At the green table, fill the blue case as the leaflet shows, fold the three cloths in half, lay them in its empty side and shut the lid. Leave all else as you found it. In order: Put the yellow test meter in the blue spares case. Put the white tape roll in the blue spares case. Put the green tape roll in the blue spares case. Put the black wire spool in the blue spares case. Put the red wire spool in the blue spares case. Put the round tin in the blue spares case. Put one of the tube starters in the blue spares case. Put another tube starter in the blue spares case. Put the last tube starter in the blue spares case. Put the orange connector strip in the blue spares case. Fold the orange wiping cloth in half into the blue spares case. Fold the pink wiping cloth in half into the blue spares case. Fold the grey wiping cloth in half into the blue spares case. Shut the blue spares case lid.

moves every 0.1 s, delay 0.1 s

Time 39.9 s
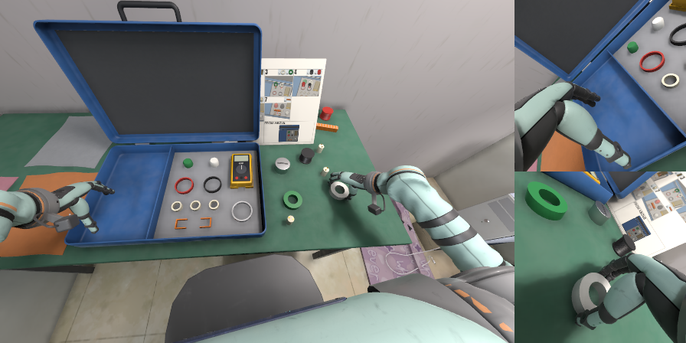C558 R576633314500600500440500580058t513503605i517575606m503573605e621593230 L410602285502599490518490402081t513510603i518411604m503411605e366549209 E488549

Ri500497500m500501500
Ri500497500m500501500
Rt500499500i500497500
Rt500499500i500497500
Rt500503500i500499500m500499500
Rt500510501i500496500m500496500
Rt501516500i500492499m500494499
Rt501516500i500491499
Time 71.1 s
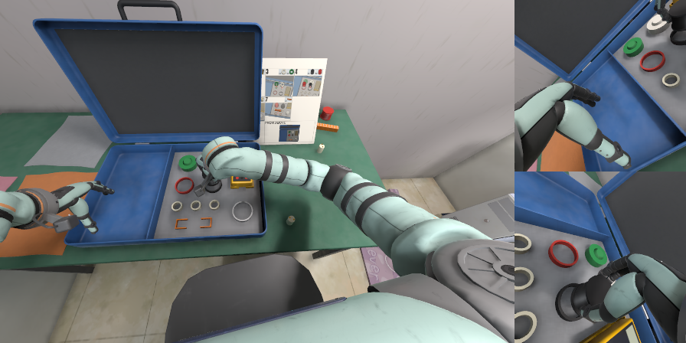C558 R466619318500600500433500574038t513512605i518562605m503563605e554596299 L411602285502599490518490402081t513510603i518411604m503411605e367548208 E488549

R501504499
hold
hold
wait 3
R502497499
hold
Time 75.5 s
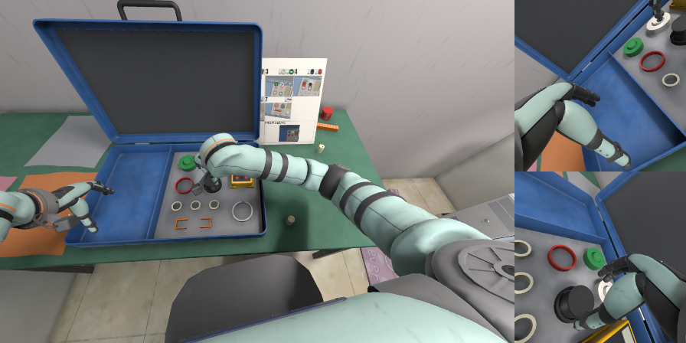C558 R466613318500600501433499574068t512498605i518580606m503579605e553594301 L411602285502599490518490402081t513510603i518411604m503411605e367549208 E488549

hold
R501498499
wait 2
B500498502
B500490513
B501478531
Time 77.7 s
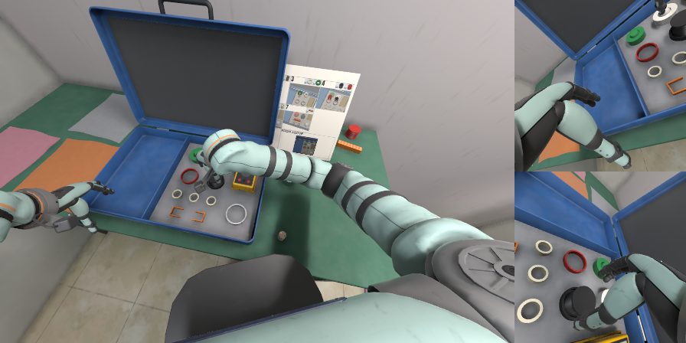C558 R471612318500600500434499575068t512498605i518580606m503579605e559595300 L411602285502599490518490402081t513510603i518411604m503411605e367549208 E488549

R548498502500502500500
R551498502500503500500
R550498502500503500500
R549498502499503499500
R550498503499503499500
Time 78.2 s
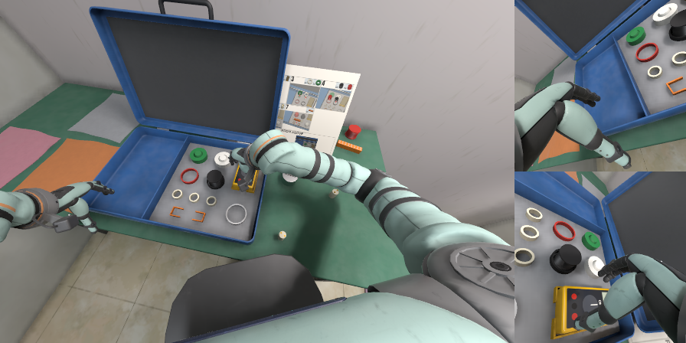C558 R497612319499600501437499578068t512498605i518580606m503579605e584594295 L411602285502600490518490402081t513510603i518411604m503411605e366549208 E488549

R550498503500503500500
R550498502500503500500
R550498502500503499500e544486473
R550498503500503499500e541484470
R550498502499503499500e540481468
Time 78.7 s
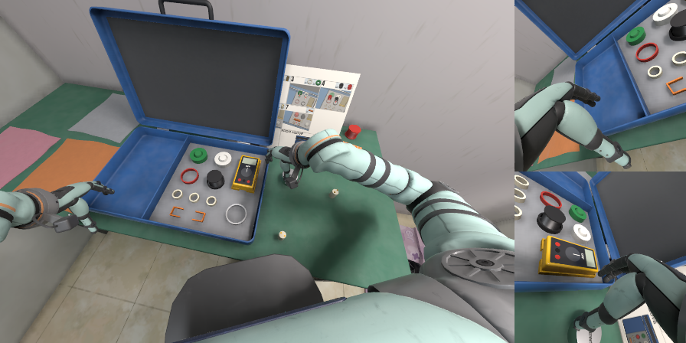C558 R525611321499600501442499581068t512498605i518580606m503579605e610587281 L411602285502599490518490402081t513510603i518411604m503411605e366549208 E488549

R549498502500503500500
R548498503500503500500
R549498503500503499500
R549499503500503499500e524476464
R548499505500504500500e518481466
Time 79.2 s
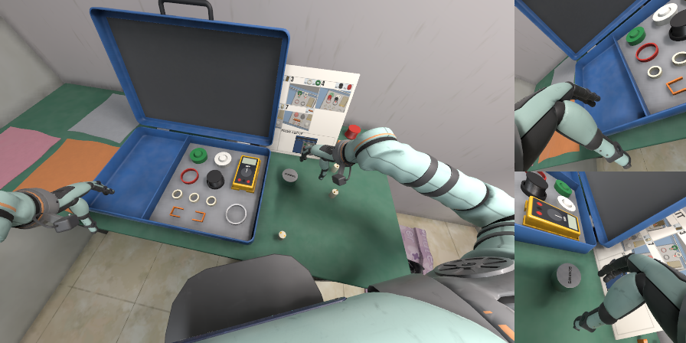C558 R552611323499600500446500584068t512498605i518580606m503579605e628573260 L410602285502599490518490402081t513510603i518411604m503411605e366549209 E488549

R547499508500505500500e513484472
R546499513500506499500e508489480
R545499518500507499500e504494487
R544500521500508499500e502498493
R543501522500508499500
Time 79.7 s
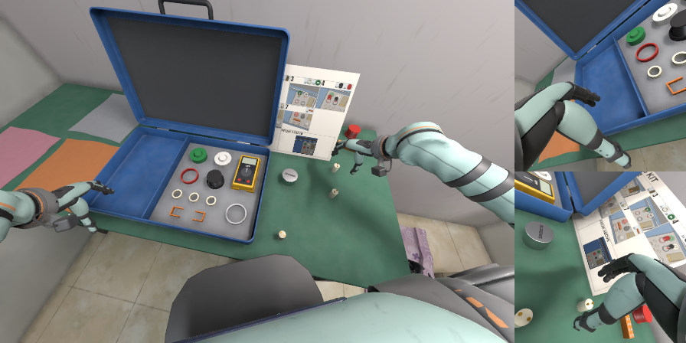C558 R578611330499600500455500590068t512498605i518580606m503579605e632568250 L410602285502599490518490402081t513510603i518411604m503411605e366549209 E488549

R542500523500508499500
R541500524500509500500
R536501527500508500500
R529501532500507499500
R520501538501506499500e489511530
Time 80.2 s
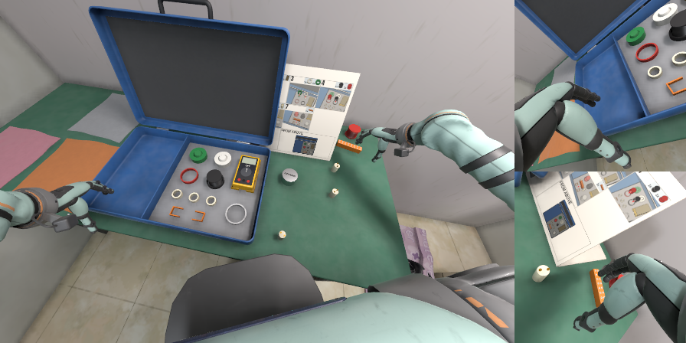C558 R600611344499600499469500595068t512498605i518580606m503579605e631567255 L410602285502600490518490402081t513510603i518411604m503411605e366548209 E488549

R513502543501505499500e484515536
R508503546500504499500e480514542
R505503547500504499500
R504504547501504499500
R503505543501503499500
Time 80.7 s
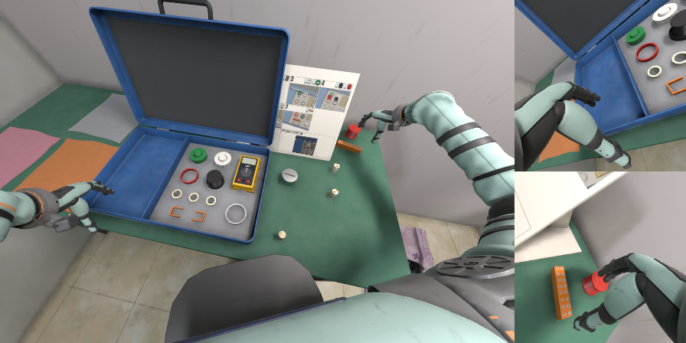C558 R607613369499600499478500598068t512498605i517580606m503579605e620574277 L410602285502600490518490402081t513510603i518411604m503411605e366548208 E488549

R501508534500502499500
R500511525
R499512514501501499500
R497509504
R497504500
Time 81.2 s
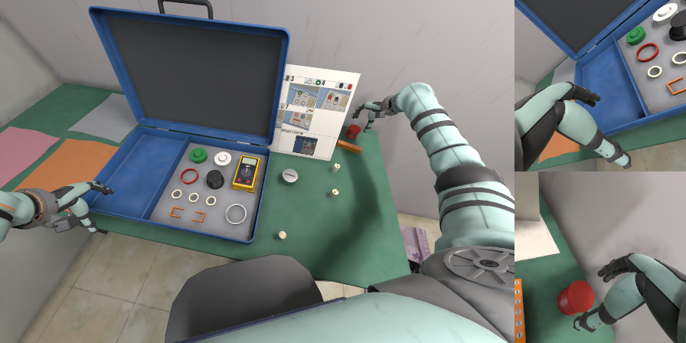C558 R609620383499600500481500598068t512498605i517580606m503579605e610576288 L411602284502599490518490402081t513510603i518411604m503411605e366548208 E488549

hold
hold
hold
hold
hold
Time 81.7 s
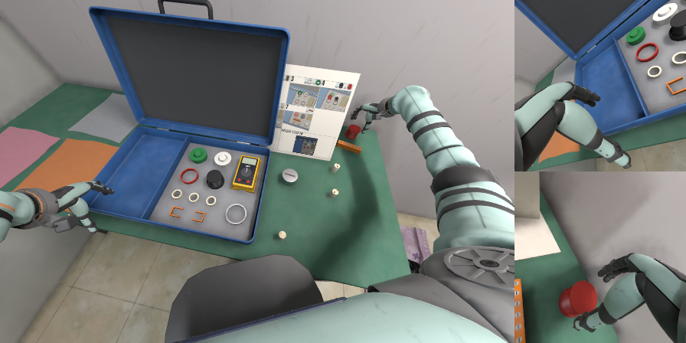C558 R609621383500600500481500598068t512498605i517580606m503579605e610577288 L411602285502599490518490402081t513510603i518411604m503411605e366548208 E488549

R498498499
hold
hold
hold
R499502498
R499507498
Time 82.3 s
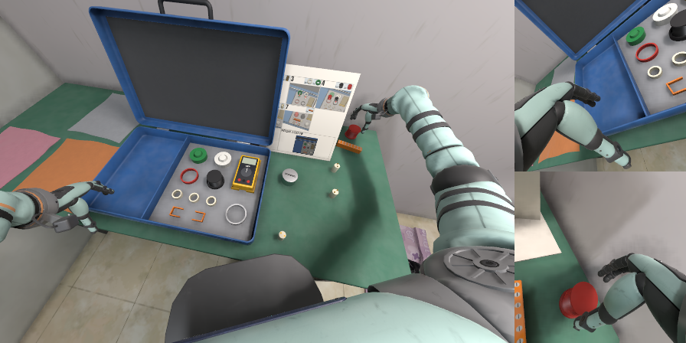C558 R608621383500600500481500598068t512498605i517580606m503579605e610577288 L411602285502599490518490402081t513510603i518411604m503411605e366548208 E488549

R499513499
R499517499
R498514498
R499509498
hold
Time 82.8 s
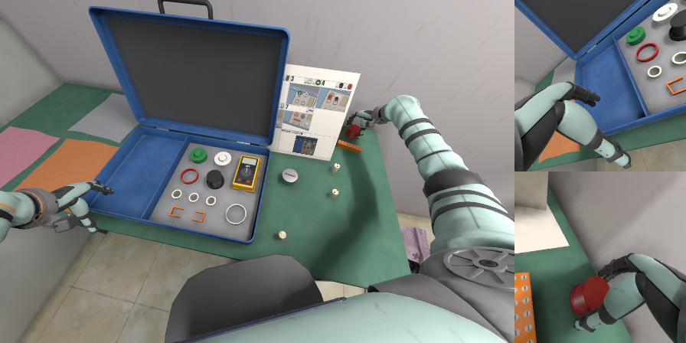C558 R608629383500600500481500598068t512498605i517580606m503579605e608580288 L411602285502599490518490402081t513510603i518411604m503411605e366548208 E488549

R499499499
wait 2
Rt500503500i500498500m500498500
Rt500505500i500496500m500495500
Ri500496500
Rt500504500i500496500m500495500
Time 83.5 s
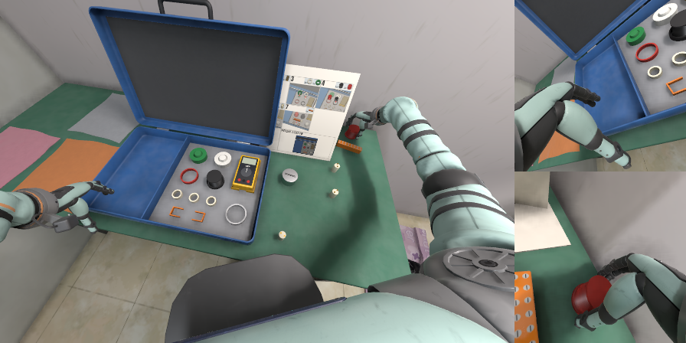C558 R607629383500600500481500598061t513502605i517576606m503576605e607580288 L411602285502599490518490402081t513510603i518411604m503411605e366548208 E488549

Rt500504500i500496500m500495500
Rt500504500i500496500m500495500
Rt500504500i500496500m500495500
Rt500504500i500496500m500495500
Rt500504500i500496500m500495500
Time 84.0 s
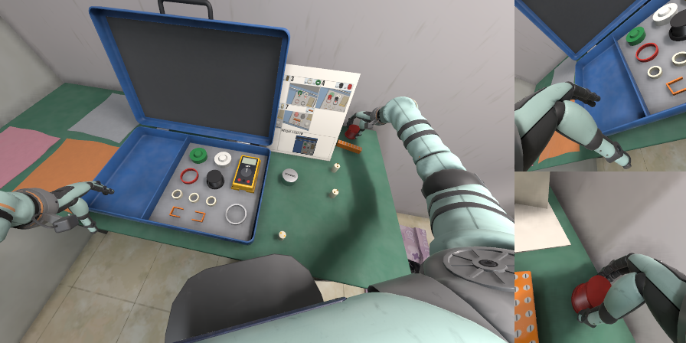C558 R607629383500600500481500598049t513508605i517571605m503569606e607580288 L411602285502599490518490402081t513510603i518411604m503411605e366548208 E488549

Rt500504500i500495500m500495500
Rt500504500i500495500m500494500
Rt500504500i500495500m500494500
Rt500499500i500495500m500500499
Ri500495500
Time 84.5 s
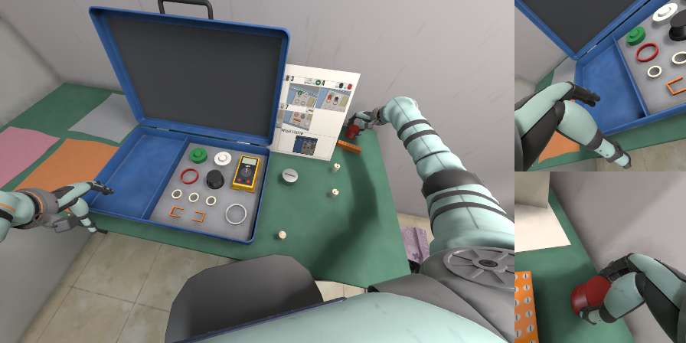C558 R607629383500600500481500598041t513510605i517564606m503563606e608580288 L411602285502599490518490402081t513510603i518411604m503411605e366548208 E488549

Ri500494500
Rt500508499i500496499m500496499
Rt501517498i500493498m500493499
Rt502523496i500490497m500492499
Rt501518497i500491498m500494499
Rt501518497i500490498m501493499
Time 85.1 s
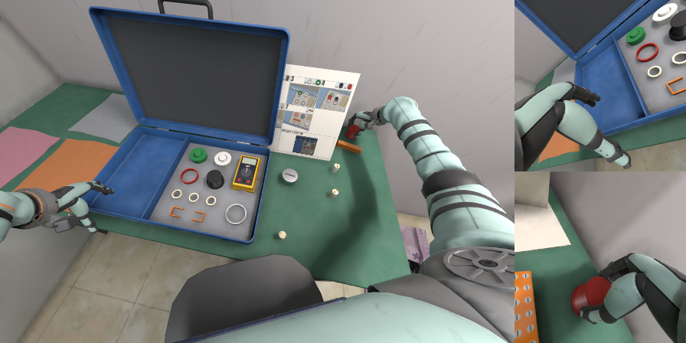C558 R607629383500600500481500598038t513512604i518561605m503563605e608580288 L411602285502599490518490402081t513510603i518411604m503411605e366548208 E488549

Ri500489498
hold
hold
R500493499t501519497m500492498
R501487498i499488497
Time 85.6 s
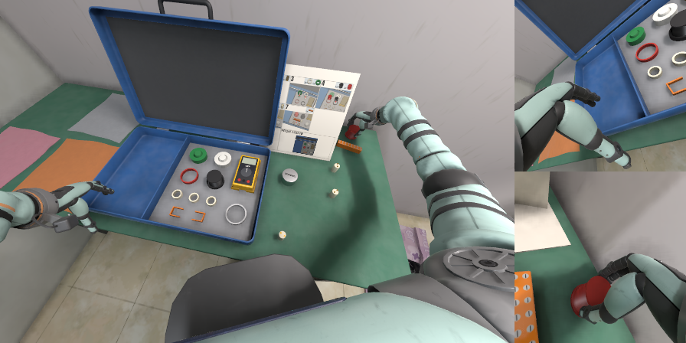C558 R607629383500600500481500598038t513512604i518561605m504563605e608580288 L411602285502599490518490402081t513510603i518411604m503411605e366548208 E488549

R501477496t501520496
R500469492500499499500
R499471484
R498477475500498500500
R496484465500497501500
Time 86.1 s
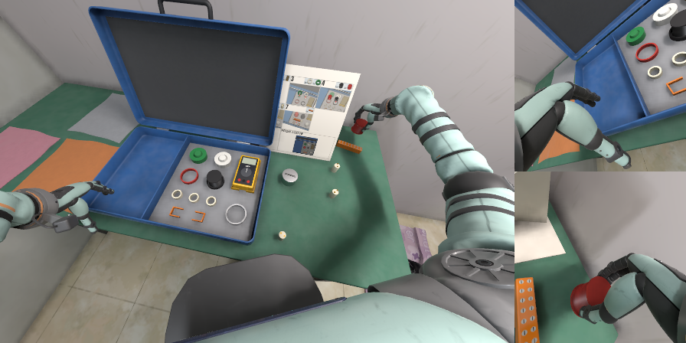C558 R607616376501600500479500598038t513512604i518561605m503562605e616575281 L411602284502599490518490402081t513510603i518411604m503411605e366548208 E488549

R494490456500497501500
R493494452500497501500
R492496450499496500500
R489496452499495500500
R485496456499495501500e513491465
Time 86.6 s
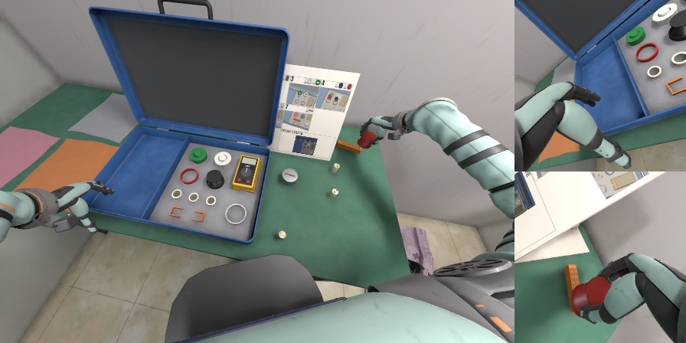C558 R603613352501600501473500596038t513512604i518561605m503562605e629568259 L410602285502599490518490402081t513510603i518411604m503411605e366548208 E488549

R477496461499495501500
R470497466499494500500
R463497471499493500500
R458497474499492501500
R457497474500492501500e499503500
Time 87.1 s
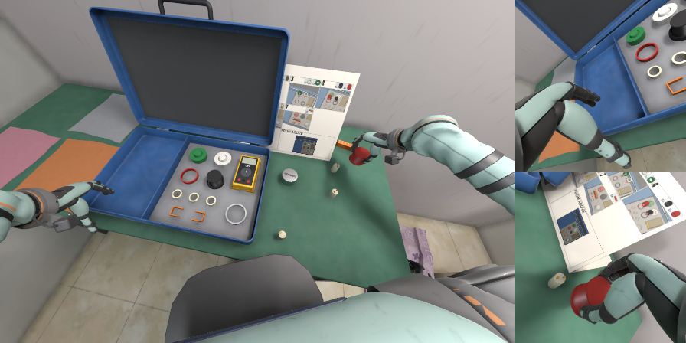C558 R585612334501600500461500592038t513512604i518561605m503562605e632566250 L410602285502599490518490402081t513510603i518411604m503411605e366549209 E488549

R457497475500492501500e498505504
R456497477500492501500e497504510
R456498479499493501500e495505516
R455498484499494501500e491511523
R453498489500495500500e486518530
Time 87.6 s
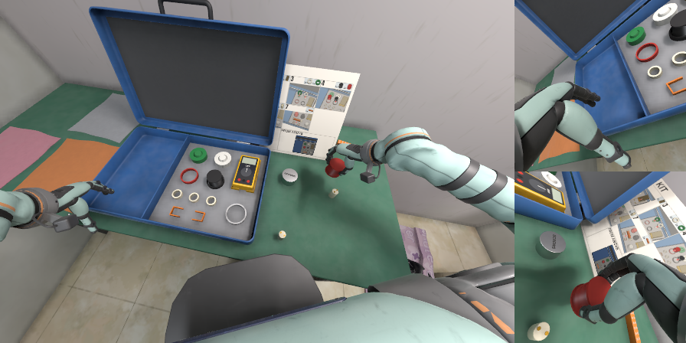C558 R560611323501600500449500586038t513512604i518561605m503562605e630569257 L410602285502599490518490402081t513510603i518411604m503411605e366549209 E488549

R451498495500496500500e480523537
R451498499500497501500e474526540
R451498500500498501500t502520496m500491497e469527540
R451497500500498501500e464525539
R451497499500498501500e460522536
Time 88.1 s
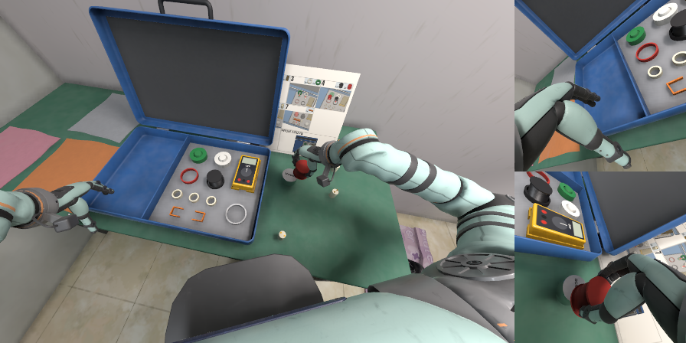C558 R533611322501600500445500583038t514512604i518561605m503562605e614583278 L410602285502599490518490402081t513510603i518411604m503411605e366548208 E488549

R451498499500498500500e458519534
R451498500500497500500e455517531
R451498500
R452498500500498501500
R452498500500498501500
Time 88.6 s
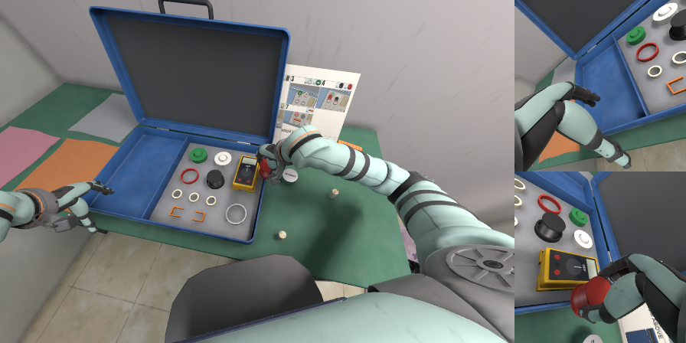C558 R505611322501600500441501581037t514512604i518561605m503562605e589591295 L411602285502599490518490402081t513510603i518411604m503411605e366548208 E488549

R452498500501498501500
R452499500501498501500
R453499500500498501500
R453498500500498501500
R452498500500498501500
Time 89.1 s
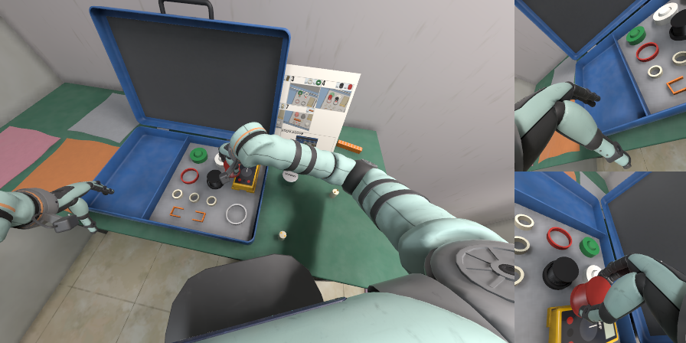C558 R478611323501600500438501579037t514512604i518561605m503562605e563592303 L411602285502599490518490402081t513510603i518411604m503411605e367548208 E488549

R452499501500498501500
R453501502500498501500t500520496
R455502502
R460506503
R468511504
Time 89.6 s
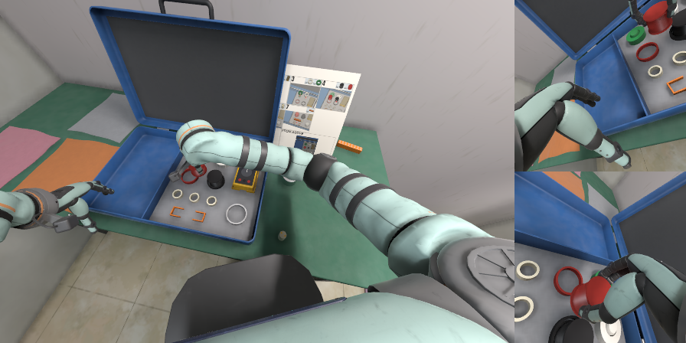C558 R452614324502600500436501577038t514511604i518561605m503562605e539587303 L411602284502599490518490402081t513510603i518411604m503411605e367548208 E488549

R479515503
R489517502
R497514501
R500509500
R501504500
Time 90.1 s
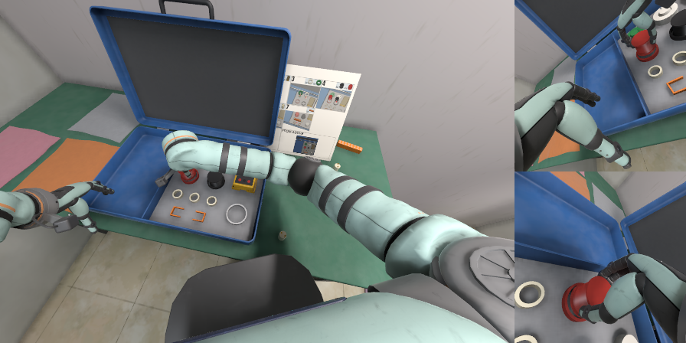C558 R445622325501600500436501577038t514511604i518561605m503562605e533588300 L411602284502599490518490402081t513510603i518411604m503411605e367548208 E488549

hold
Rt499520497m501491497
R502498499
hold
R501500501
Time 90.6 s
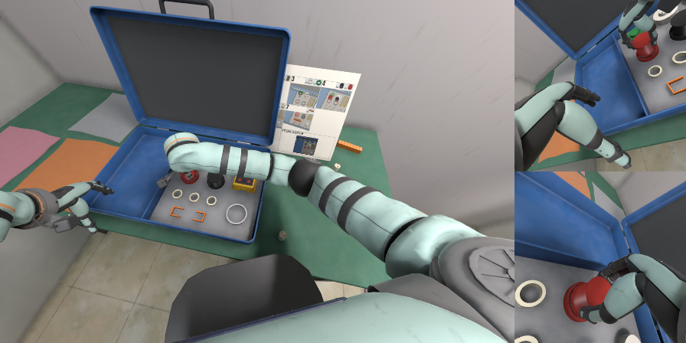C558 R445622325501600500436501577038t512511604i518561605m504562605e534589300 L411602284502599490518490402081t513510603i518411604m503411605e367548208 E488549

R501501502
R501502501
R501503500
R501503499
R501503499t502521496i499489498
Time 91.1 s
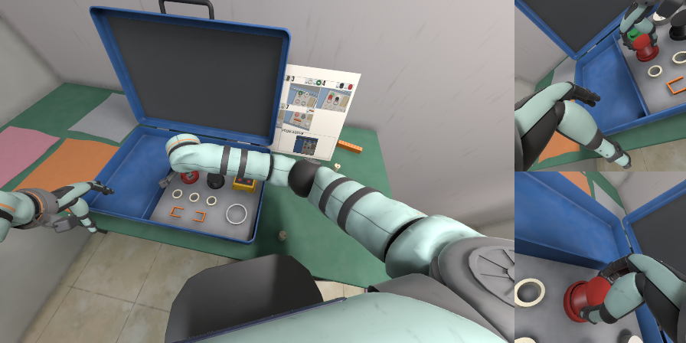C558 R445625326501600500436501577038t512511605i518561605m504562605e534589299 L411602284502599490518490402081t513510603i518411604m503411605e367548208 E488549

R501503499
R501503499
R501502499
hold
hold
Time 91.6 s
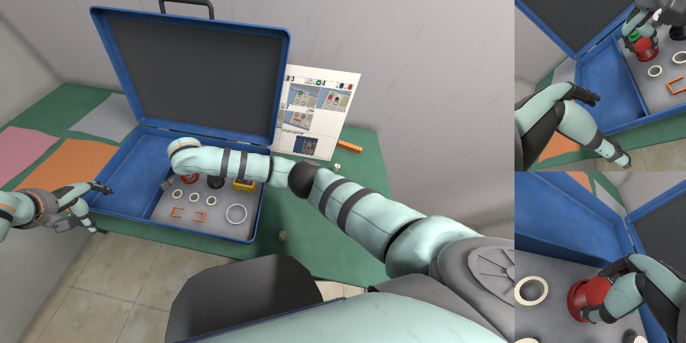C558 R445627326501600500436500577038t513511604i518561605m504562605e534590299 L411602285502599490518490402081t513510603i518411604m503411605e367548208 E488549

R501500499t500511499i500494499m500495499
Rt500501500i500499500m500499500
Rt500499500i500501500m500501500
Rt500499500i500502500m500502500
Rt500498500i500502500m500502500
Rt500498500i500503500m500503500
Rt500493500i500510500m500508500
Rt500489500i500515500m500513500
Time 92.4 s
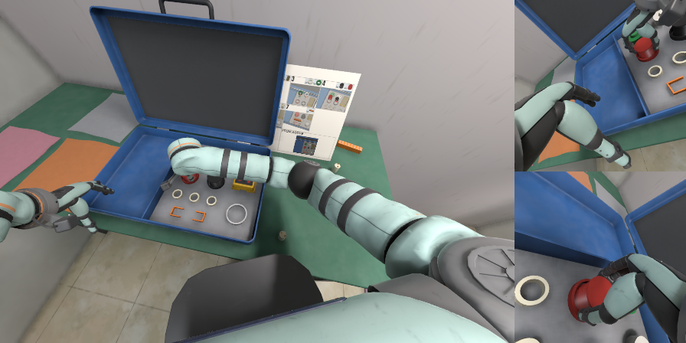C558 R445627326501600500436501577045t513508605i518564606m503565605e534590299 L411602285502599490518490402081t513510603i518411604m503411605e367548208 E488549

Rt500490500i500514500m500514500
Rt500495500
hold
hold
R501496500
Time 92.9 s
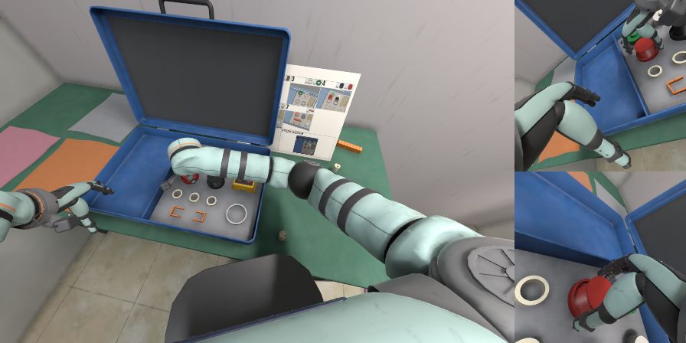C558 R445627326501600500436501577070t513498605i518580606m503580605e534590299 L411602285502599490518490402081t513510603i518411604m503411605e367548208 E488549

R501493500
R502488499
R502480499
R501475499
R501474499
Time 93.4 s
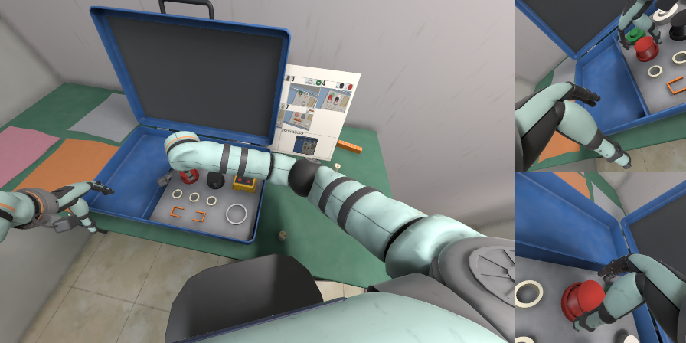C558 R445619326501600500436500577070t513498605i518580606m503580605e533588300 L411602285502599490518490402081t513510603i518411604m503411605e367548208 E488549

R501477499
R501484499
R501490499
hold
hold
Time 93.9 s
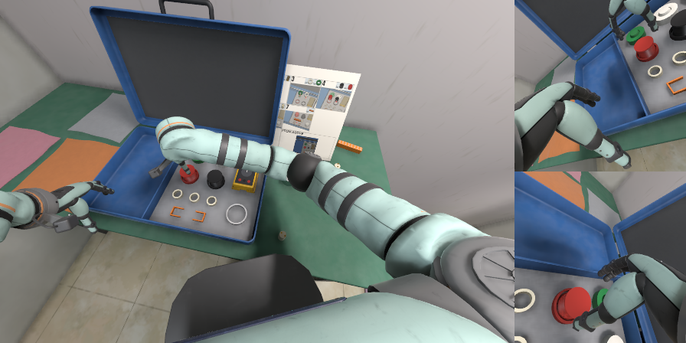C558 R445612326501600500436501577070t513498605i518580606m503580605e532585302 L411602285502599490518490402081t513510603i518411604m503411605e367548208 E488549

hold
hold
hold
R502499499
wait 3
B498504492
B495511476
B492519458
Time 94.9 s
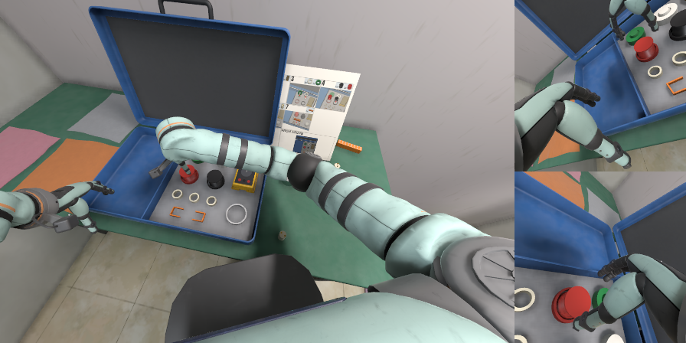C558 R445612326500600500436501577070t513498605i518580606m503580605e532585300 L411602284502599490518490402081t513510603i518411604m503411605e365548209 E488549

B489524446
B488527440
B488528439
B489525444
B491520456
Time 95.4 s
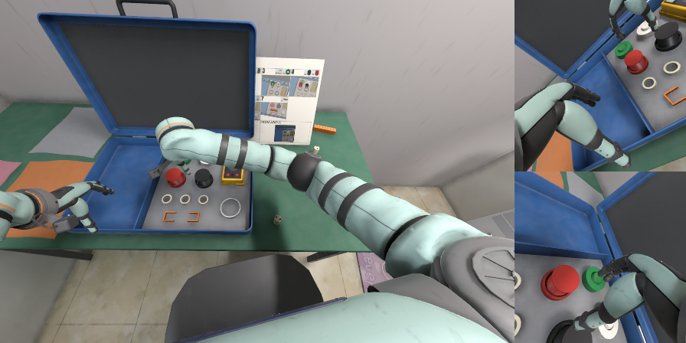C558 R445612326501600500436500577070t513498605i518580606m503580605e533585301 L411602285502600490518490402081t513510603i518411604m503411605e366548211 E488549

B494512472
B498505489
hold
hold
R501498499
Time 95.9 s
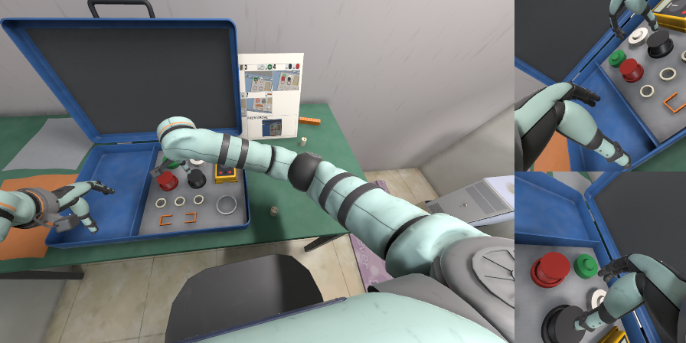C558 R445612326500600500436501577070t513498605i518580606m503580605e533586302 L411602285502599490518490402081t513510603i518411604m503411605e367548209 E488549

hold
hold
hold
hold
R503498500t500499500i500502500m500501500
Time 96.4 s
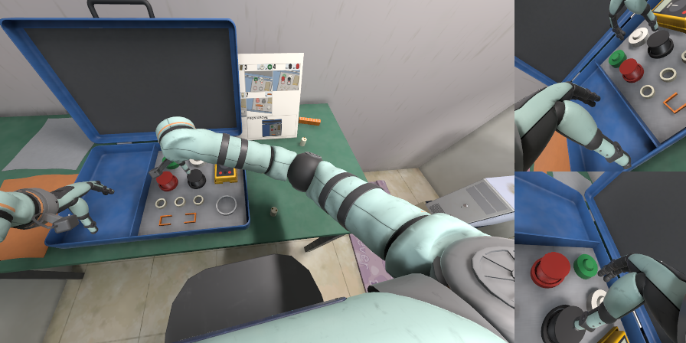C558 R445612326501600500436501577070t513498605i518580606m503580605e533585302 L411602285502600490518490402081t513510603i518411604m503411605e367548209 E488549

R508498501t500498500i500503500m500502500
R515498503500499500500
R527498508500497500500e526500509
R538498511500496500500e537499511
R544499513500496500500e542502508
